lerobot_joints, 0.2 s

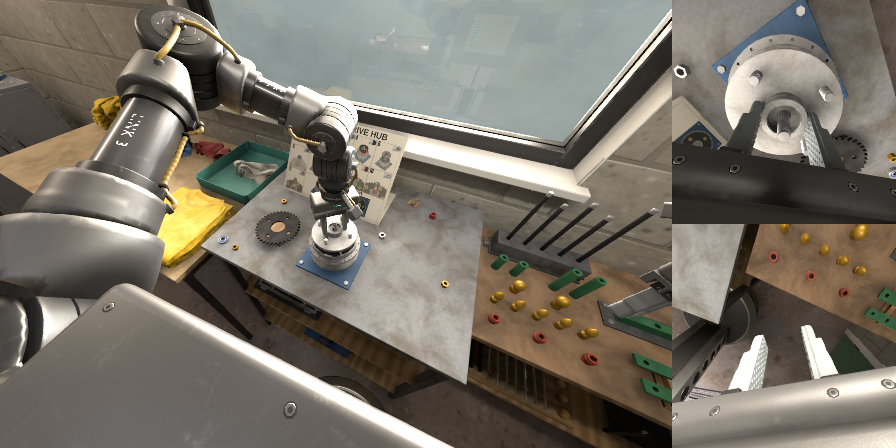R joints 135 50 -125 123 -76 23 124, 431 -360 251, 0 0 -100, 54 -84 0, 39. L joints 111 24 -119 112 -65 11 36, 489 185 137, 0 1 -100, -64 76 0, 45. Torso joints 763. Base. Head 22 49. Camera 123 30 606, 61 25 -75, 38 -92 0
{"right_j1.pos": 134.7, "right_j2.pos": 50.5, "right_j3.pos": -125.0, "right_j4.pos": 123.4, "right_j5.pos": -76.4, "right_j6.pos": 23.0, "right_j7.pos": 124.2, "right_grip.pos": 35, "left_j1.pos": 111.2, "left_j2.pos": 23.7, "left_j3.pos": -118.8, "left_j4.pos": 111.8, "left_j5.pos": -64.9, "left_j6.pos": 10.7, "left_j7.pos": 35.7, "left_grip.pos": 41, "t1.pos": 763.2, "forward.pos": 0.0, "left.pos": 0.0, "turn_left.pos": 0.0, "pan.pos": 22.4, "tilt.pos": 48.8}

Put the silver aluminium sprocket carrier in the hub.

{"right_j1.pos": 134.8, "right_j2.pos": 50.5, "right_j3.pos": -125.0, "right_j4.pos": 123.5, "right_j5.pos": -76.5, "right_j6.pos": 23.0, "right_j7.pos": 124.2, "right_grip.pos": 35, "left_j1.pos": 110.6, "left_j2.pos": 23.5, "left_j3.pos": -119.4, "left_j4.pos": 111.7, "left_j5.pos": -64.3, "left_j6.pos": 10.0, "left_j7.pos": 35.7, "left_grip.pos": 32, "t1.pos": 762.7, "forward.pos": 0.0, "left.pos": 0.0, "turn_left.pos": 0.0, "pan.pos": 22.4, "tilt.pos": 48.8}
